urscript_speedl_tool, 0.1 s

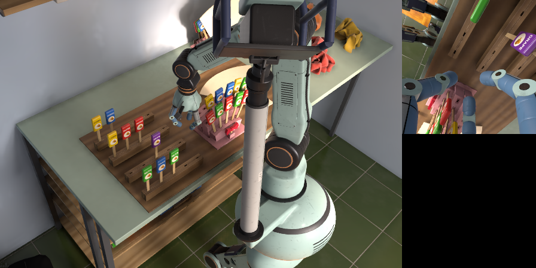R 13 1017 1015, 3 100 2, -68 0 73, 34, tips 0 -25 147, 21 12 147, -22 13 147. Base. Camera 1242, 4 73 69, 100 -6 0

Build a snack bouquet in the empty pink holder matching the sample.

speedl(in_tool([0.198, -0.069, 0.070, -0.02, 0.25, 0.01]), a=5)
rq_move(193)
set_thumb([0.000, 0.000, 0.000])
set_index([0.000, 0.000, 0.000])
set_middle([0.000, 0.000, 0.000])
set_base([0.000, 0.000, 0.00])
